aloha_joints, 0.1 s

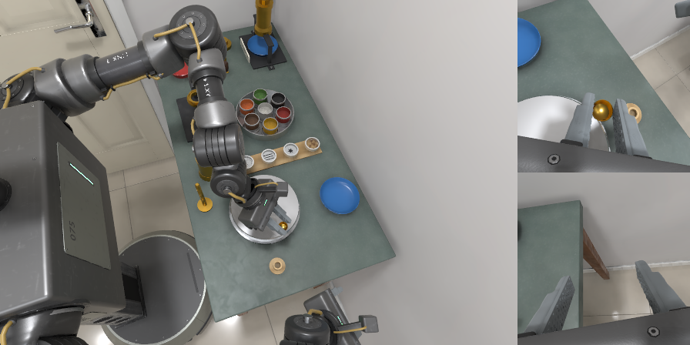R joints 92 59 -84 123 -72 -28 -38, 571 -340 997, 64 7 -77, 10 -99 0, 70. L joints 104 1 -101 108 -55 -27 -30, 512 -118 992, 47 -46 -75, -70 -71 0, 22. Torso joints 704. Base. Camera 368 -295 1697, 17 42 -89, 94 -34 2
[1.810, 0.014, -1.765, 1.888, -0.967, -0.467, -0.531, 0.20, 1.613, 1.037, -1.474, 2.142, -1.265, -0.487, -0.659, 0.64, 0.704, 0.000, 0.000, 0.000]

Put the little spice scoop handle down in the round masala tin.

[1.818, 0.119, -1.784, 1.938, -1.013, -0.491, -0.467, 0.17, 1.613, 1.039, -1.474, 2.143, -1.264, -0.488, -0.659, 0.64, 0.704, 0.000, 0.000, 0.000]
